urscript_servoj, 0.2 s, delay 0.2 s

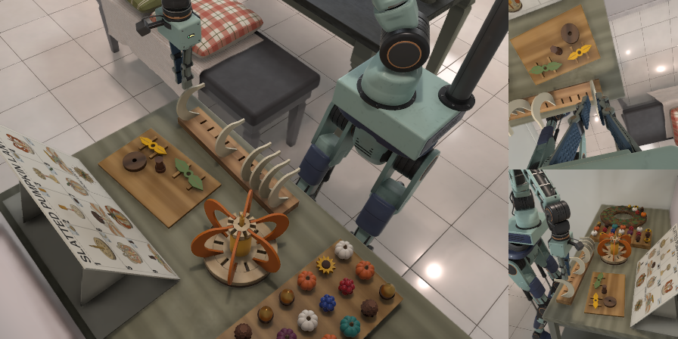R joints 56 30 14 96 -8 56 -37, 388 -365 175, 0 1 -100, -4 -100 -1, 16. Torso joints 406. Base. Camera 888 368 939, -45 -42 -79, -73 68 6
servoj([0.9839, 0.5240, 0.2473, 1.6698, -0.1371, 0.9703, -0.6533])
rq_move(225)
set_torso([0.406])
set_base([0.000, 0.000, 0.0000])

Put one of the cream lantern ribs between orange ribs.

servoj([0.9757, 0.5296, 0.2413, 1.6814, -0.1461, 0.9494, -0.6438])
set_base([0.000, 0.000, -0.0001])
